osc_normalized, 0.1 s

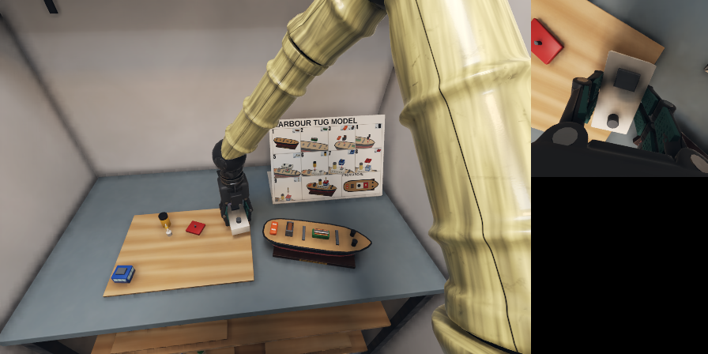R 653 24 69, 0 -1 -100, 18 -98 1, 55. Camera 135 -10 661, 76 -8 -65, -11 -99 0

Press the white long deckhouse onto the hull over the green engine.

[-0.025, -0.044, 0.100, -0.002, -0.001, -0.100, 0.19]
